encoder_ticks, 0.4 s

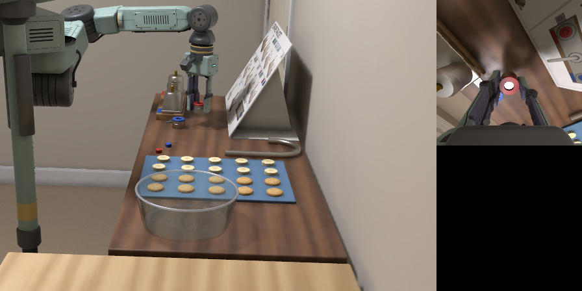R joints -57 103 79 110 74 96 108, 677 2 63, 0 0 -100, 30 -95 0, 34. Torso joints 617. Base. Camera -377 -1419 558, 59 74 -33, 79 -61 5
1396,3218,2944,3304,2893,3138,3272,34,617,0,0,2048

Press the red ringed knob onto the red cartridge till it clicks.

1367,3270,2893,3211,2839,3195,3243,24,617,0,0,2048
